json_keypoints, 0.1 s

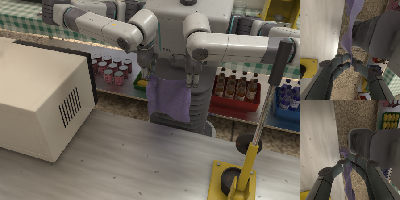R 394 -73 1008, -24 0 -97, -97 0 24, 0, tips 0 -7 147, 12 2 146, -12 5 149. L 393 92 1016, -24 0 -97, -96 -16 23, 0, tips 0 7 146, 12 -7 148, -12 -6 147. Camera 1176 183 1602, -72 -23 -66, -31 95 0
{"right": {"points": [422.5, -73.3, 1124.2, 403.9, -73.0, 1005.3, 384.5, -73.0, 1010.0], "thumb": [0.0, -7.0, 147.0], "index": [11.5, 2.4, 146.4], "middle": [-11.5, 4.8, 148.7]}, "left": {"points": [421.6, 91.5, 1132.6, 383.7, 90.3, 1018.3, 402.9, 93.5, 1013.6], "thumb": [0.0, 7.2, 146.5], "index": [11.5, -7.5, 147.9], "middle": [-11.5, -5.6, 147.2]}}

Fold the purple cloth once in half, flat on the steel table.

{"right": {"points": [413.8, -77.6, 1124.9, 395.0, -77.3, 1006.0, 375.5, -77.3, 1010.7], "thumb": [0.0, 6.9, 140.3], "index": [11.5, -5.5, 143.0], "middle": [-11.5, -8.1, 142.7]}, "left": {"points": [414.8, 90.7, 1126.0, 375.2, 90.3, 1012.3, 395.0, 91.0, 1007.2], "thumb": [0.0, -7.4, 139.4], "index": [11.5, 5.0, 142.4], "middle": [-11.5, 4.6, 142.3]}}
